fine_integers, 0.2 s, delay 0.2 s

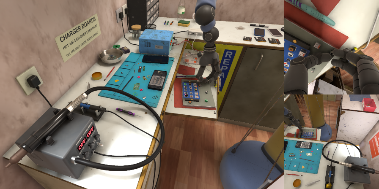R 365 -398 784, -6 18 -98, -100 -9 5, 1, tips 0 -13 158, 15 13 160, -15 10 159. Base. Camera 943 228 1382, -21 -72 -66, -95 31 -4
36478,-39830,78409,-22336,20592,2601,120,0,-1253,15831,1517,1259,16023,-1517,975,15896,0,0,0

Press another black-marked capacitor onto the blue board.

36753,-39823,80339,-22758,20278,2613,0,0,-1112,15759,1517,1131,15938,-1517,945,15881,-3,0,2
